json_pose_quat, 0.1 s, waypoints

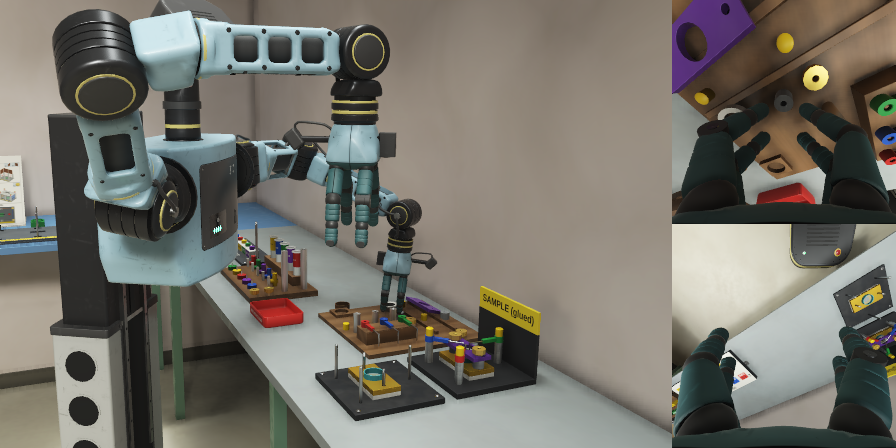R 389 -270 381, 0 0 -100, 0 100 0, 112, tips 19 -66 131, 19 66 131, -19 66 131, -19 -66 131. L 388 436 48, -11 0 -99, 3 -100 0, 30, tips 19 23 131, 19 -23 131, -19 -24 132, -19 23 131. Base. Camera 509 -1156 566, -16 97 -20, 99 16 1
{"right": {"position": [0.389, -0.270, 0.381], "rotation": [0.001, 0.000, -1.000, 0.000], "gripper": 0.112, "thumb": [0.019, -0.066, 0.131], "index": [0.019, 0.066, 0.131], "middle": [-0.019, 0.066, 0.131], "ring": [-0.019, -0.066, 0.131]}, "left": {"position": [0.388, 0.436, 0.048], "rotation": [0.001, 0.998, 0.016, -0.054], "gripper": 0.030, "thumb": [0.019, 0.023, 0.131], "index": [0.019, -0.023, 0.131], "middle": [-0.019, -0.024, 0.132], "ring": [-0.019, 0.023, 0.131]}, "base": [0.000, 0.000, 0.000]}

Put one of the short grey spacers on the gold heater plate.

{"right": {"position": [0.389, -0.271, 0.381]}, "left": {"position": [0.389, 0.437, 0.033], "rotation": [0.000, 0.998, 0.017, -0.053], "index": [0.019, -0.025, 0.131]}}
